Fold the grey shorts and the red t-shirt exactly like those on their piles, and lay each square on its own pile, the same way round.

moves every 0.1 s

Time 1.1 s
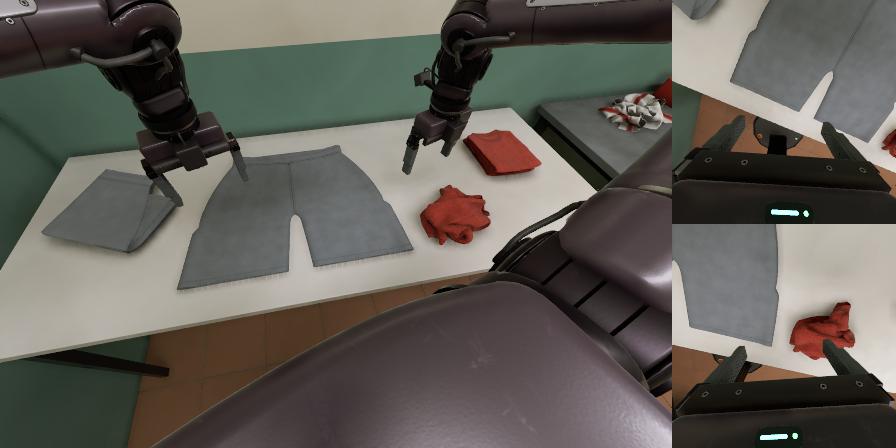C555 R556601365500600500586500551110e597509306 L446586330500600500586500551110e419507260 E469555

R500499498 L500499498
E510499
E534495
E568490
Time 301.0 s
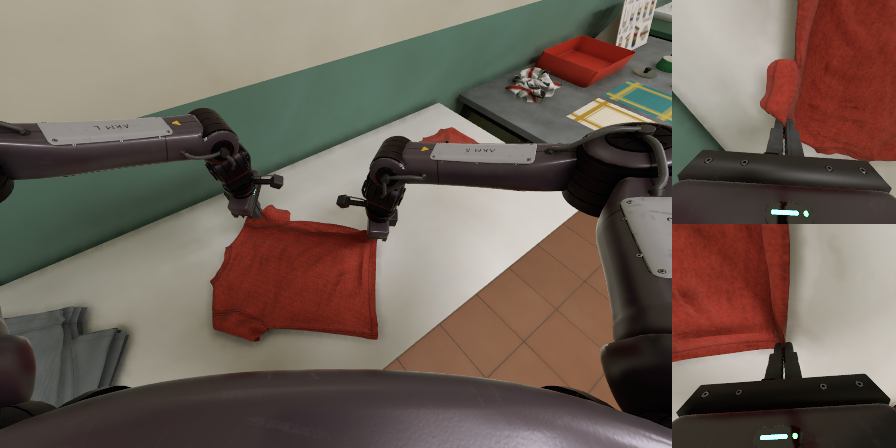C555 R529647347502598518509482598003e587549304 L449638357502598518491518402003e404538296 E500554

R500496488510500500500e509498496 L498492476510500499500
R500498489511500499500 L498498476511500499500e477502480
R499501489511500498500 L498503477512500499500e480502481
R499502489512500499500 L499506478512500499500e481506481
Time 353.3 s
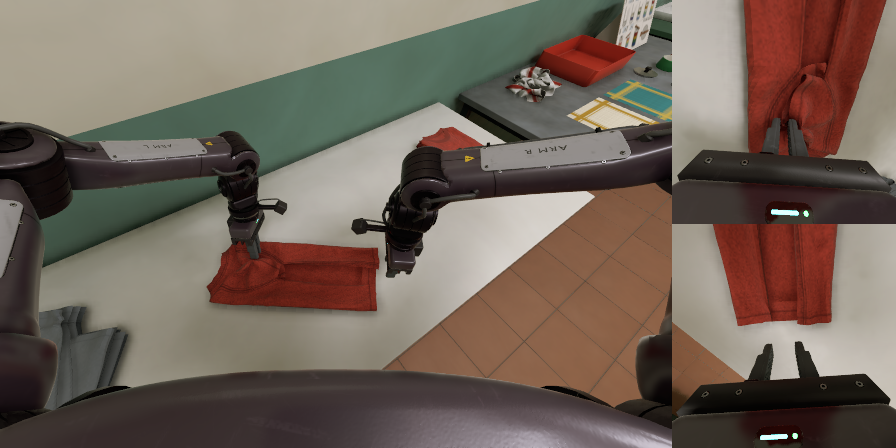C555 R535638317499600500506500600031e599535297 L448651333499596471494471404018e411546301 E500554

L500500500503500500500
L500499500504500500500
L500500500505500500500
L501500502506500499500
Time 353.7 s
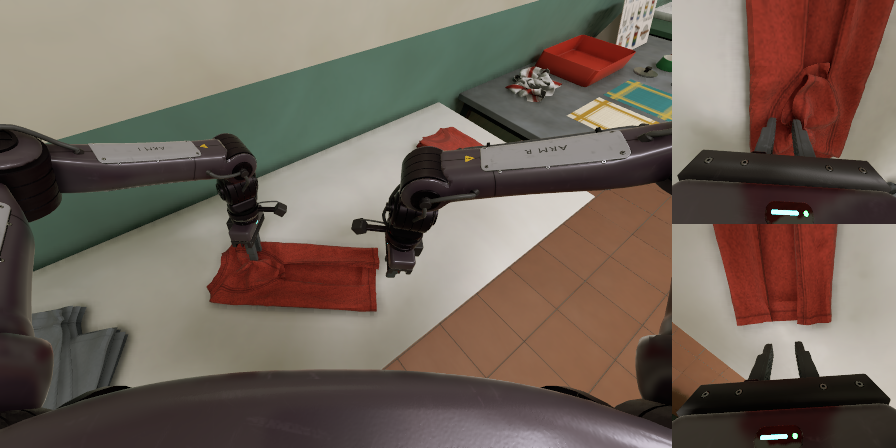C555 R535638317499600500506500600031e599535297 L448651333499597478494477403022e408546300 E500554

L501500506506500499500
L502500509506500500500
L502501512506500500500
L501501512507500500500
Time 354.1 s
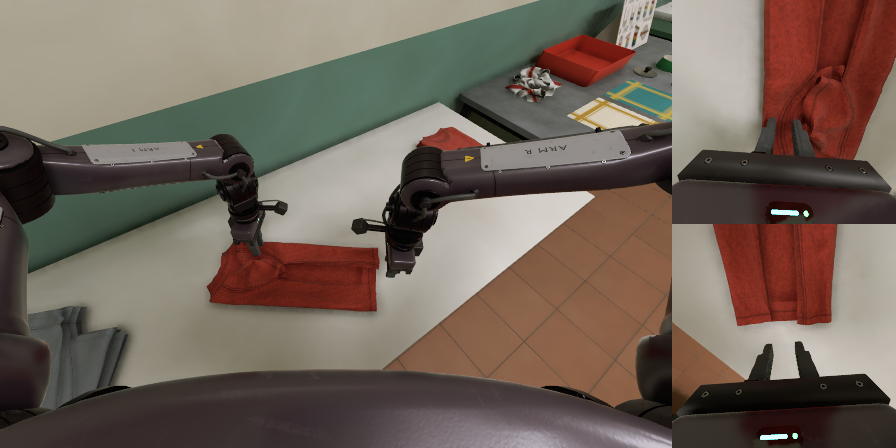C555 R535638317499600500506500600031e599535297 L449652338499599487493486401022e407546299 E500554

L500500511507500499500
L499499510507500499503
L498498507506500500500
L496495503505500500506
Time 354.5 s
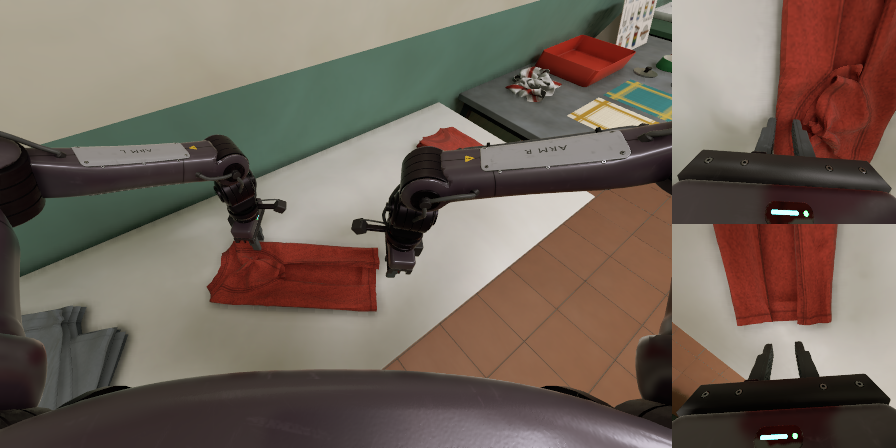C555 R535638317499600500506500600031e599535297 L449652342500600495493495400022e405546297 E500554

L493490501504500500500
L491485500504500500503
L488481498504500500500
L487477496504500499504e484487486
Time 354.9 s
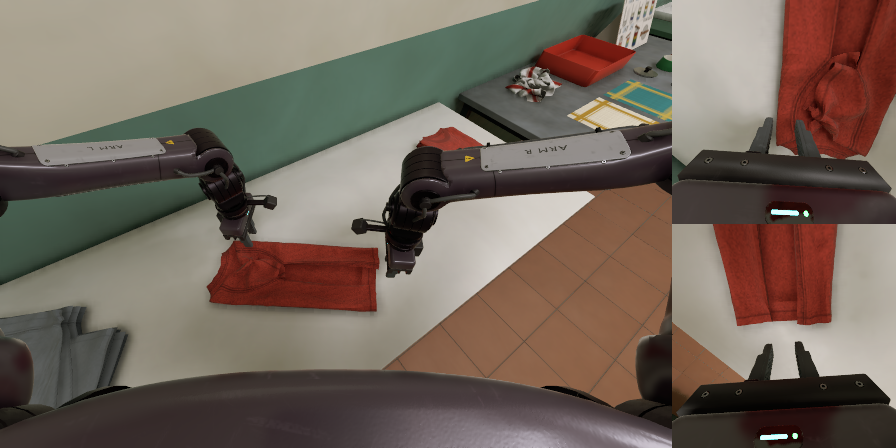C555 R535638317499600500506501600031e599535297 L444645342500600502493502400036e399543293 E500554

L485474494504500499500
L485475493504500500500
L490485495
L497494498
